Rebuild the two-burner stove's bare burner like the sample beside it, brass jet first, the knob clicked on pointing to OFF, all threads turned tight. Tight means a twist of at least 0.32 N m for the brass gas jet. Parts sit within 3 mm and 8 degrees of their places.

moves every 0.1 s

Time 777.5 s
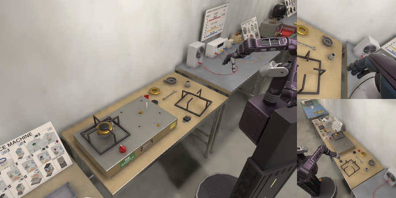C538 R627660534500600500468500595080t513490603i518589604m503590605r489590602l476588586e702616506

R499500499
R499498499
R499493499e500493500
R499486499e500485500
R499479499e500478500
R499474499e500477500
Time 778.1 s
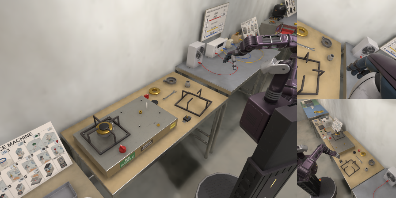C538 R627655534500600500468500595080t513490603i518589604m503590605r489590602l476588586e703611506

R499471499e499477499
R499473499e499478499
R498478500e499478500
R498480500e500478501
R499478499e500477500
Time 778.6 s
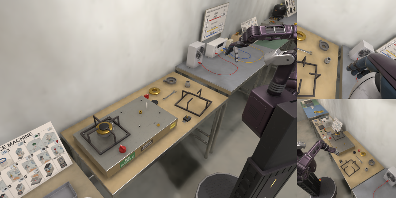C538 R627642534500600500468500595080t513490603i518589604m503590605r489590602l476588586e702600506

R499476499e500477500
R499478499e500478500
R499478499e500478500
R499479499e500478500
R499478499e500478500
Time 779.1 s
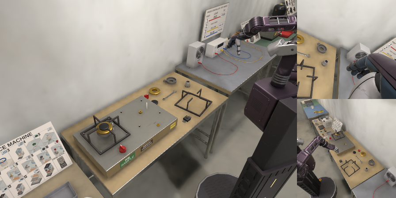C538 R627630534500600500468500595080t513490603i518589604m503590605r489590602l476588586e702588506

R498479500e500478500
R498482500e500478501
R499489499e500483501
hold
hold
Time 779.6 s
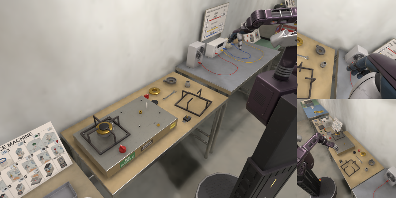C538 R627623534500600500468500595080t513490603i518589604m503590605r489590602l476588586e703579506

hold
hold
hold
B501501501
B505506506
B511515513
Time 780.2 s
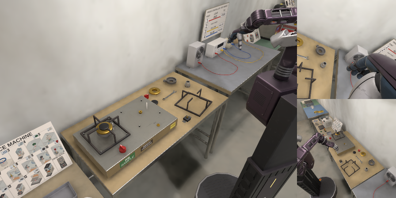C538 R626623534499600500468500595080t513490603i518589604m503590605r489590602l476588586e701580507

B518524522
B524533529
B529541536
B533547541
B536551546
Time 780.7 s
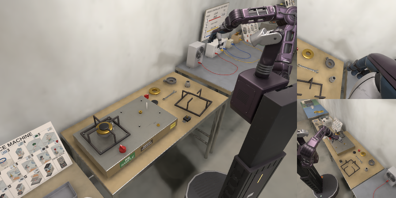C538 R594623536500600500457500590080t513490603i518589604m503590605r489590602l476588586e672580517

B539555549
B540557551
B540558551
B539557550
B537553547
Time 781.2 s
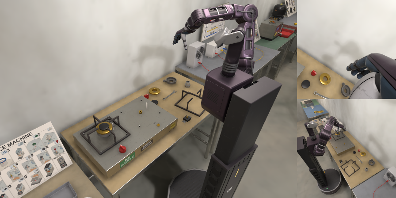C538 R542624532500600500442500581080t513490603i518589604m503590605r489590602l476588586e623580527

B534549544
B530542538
B526535532
B520528525
B514519517
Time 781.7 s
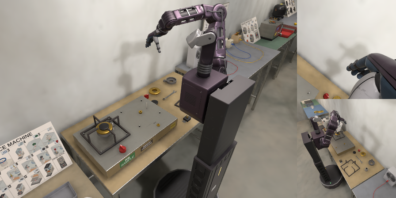C538 R506624523500600500432500573080t513490603i518589604m503590605r489590602l476588586e588580528

R503499499 B507510509
hold
hold
hold
hold
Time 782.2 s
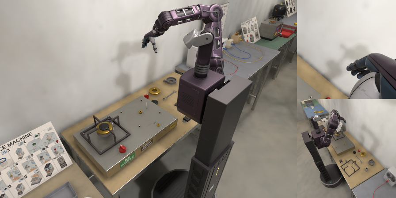C538 R503623521500600500430500572080t513490603i518589604m503590605r489590602l476588586e583580528

hold
hold
hold
hold
hold
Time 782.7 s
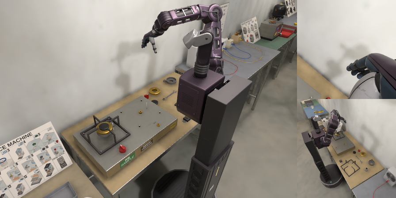C538 R503623521500600500430500572080t513490603i518589604m503590605r489590602l476588586e583580528

Ri499500500m500493500r500498500
Ri497500500m500474495r500479500l501492504
Ri496500500m501456478r501454487l503466504
Ri496500500m502458461r502451465l506448486
Rm501476464r502469455l505457464
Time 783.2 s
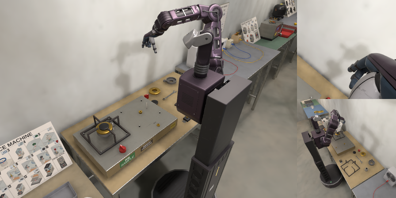C538 R503623521500600500430500572068t513490603i514589604m504552592r490554596l478564592e583580528

Rm501492480r501491470l503480464
Rm500498493r500499487l500498477
Rm500499498l500500494
R499501499t500506501i500490501r500499498l500501497
R498506501500497500500t500512501i500484501
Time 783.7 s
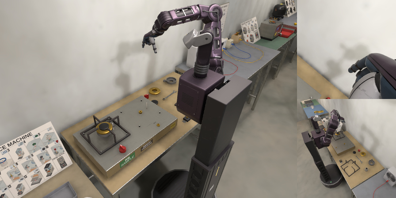C538 R503623521500600500430500572057t513491604i513586605m505536562r491534556l482532552e583580528

R497514504500494500500t500515501i500485501
R495526508500489500500t500512500i500487500
R493536513500485500500t500512500i500487500
R489544518500481500500t500513500i500488500e497524531
R486550522500479500500t500512500i500495500e495529533
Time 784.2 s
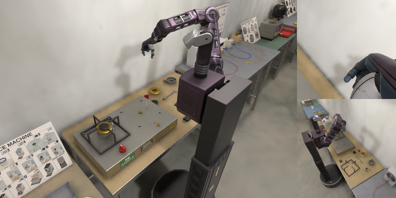C538 R500637527500600500417500556025t513512605i513562605m505536562r491534556l482533550e583587539

R485551524500478500500t500509500i500495500e493532533
R486551525500479500500t500503499i501492499r500500499l500500499
R488551527500480500500t501516496i503478494m500500498r500500498l500500498
R491552528500480501500t500506499i500494499m500501500r500500499l501500500
R497552528500480501500t501516496i501489496m500500498r500501498l501500499e503541526
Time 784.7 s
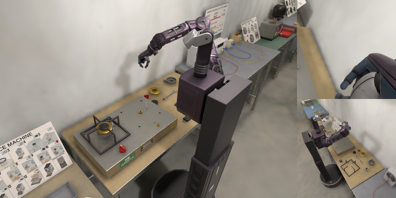C538 R494663540500600500403501522001t513528603i515545602m505536561r491534554l482533549e580605555

R503551526500481501500t499493502i498512503m500500501r500500501l500500501e506539522
R511551524500481500500e511539519
R518550521500482500500e516539517
R525549517501482500500e522538514
R531546512501483501500e527536511
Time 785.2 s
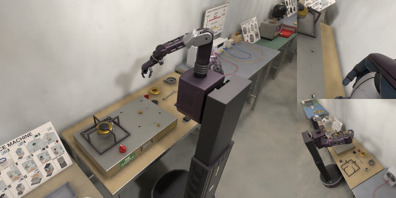C538 R500689552500600500401500490012t512521604i513557605m505536562r491534555l482533550e586625564

R537544507500484501500e530533507
R541541502500485500500e533531504
R544540497500486499500e534530501
R544537493501487500500e537530498
R546536489500488500500e539529494
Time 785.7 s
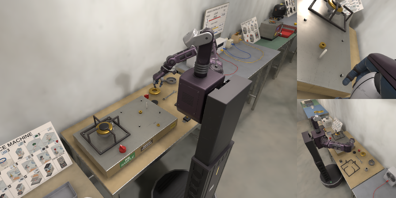C538 R521710553500600500406500465013t512521605i513557605m505536562r491534555l482533550e603641565

R547533486500488500500e537524492
R547532482500489499500
R545530479500489500500
R545531475500490500500
R544530473500490500500
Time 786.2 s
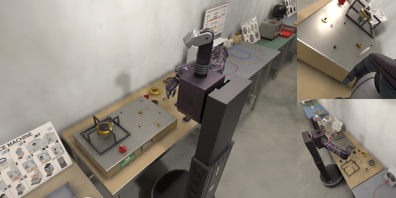C538 R544727544499600500415499447013t512521605i513557605m505536562r491534555l482533550e620650560

R543528471500491499500e528514484
R541527469500491499500
R538526468500492499500
R534524468500492500500
R528520472500493500500
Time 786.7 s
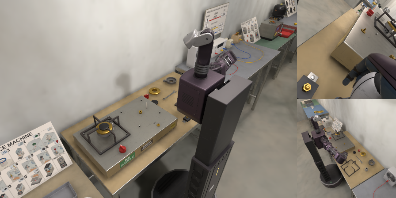C538 R564741529500600500424500435013t512521605i513557605m505536562r491534555l482533550e631655553

R520514479500495500500
R511509487
R504504493
R500501497
hold
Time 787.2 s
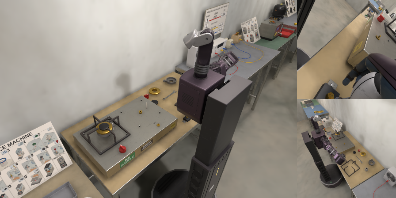C538 R570745523500600500427500432013t512521605i513557605m505536562r491534555l482533550e633656552

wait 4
R498500499
hold
hold
hold
R500503499500499499500
R501507499
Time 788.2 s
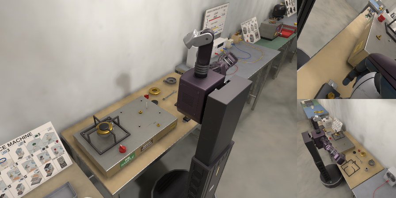C538 R570746522500600500427500431013t512521605i513557605m505536562r491534555l482533550e632656552

R501511500500499500500
R501514501500499500500e494508502
R500514500e494509502
R500513499
R499509500
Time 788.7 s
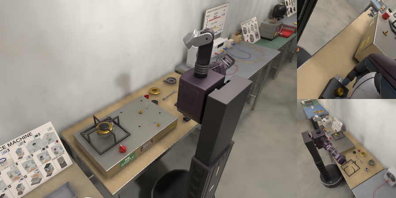C538 R571752523500600500428500431013t512521605i513557605m505536562r491534555l482533550e629660554

R500506499
hold
hold
hold
Rt500506500i500496500
hold
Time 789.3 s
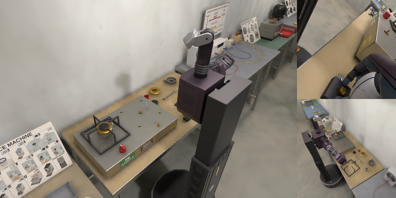C538 R571753523500600500428500431010t512523605i513556605m505536562r491534555l482533550e628661554

Rt500505500i500495500
Rt500505500i500495500
Rt500503500
Rt501505499i501495499l501500499
Rt501508497i501492497m500500497r500500497l501500498
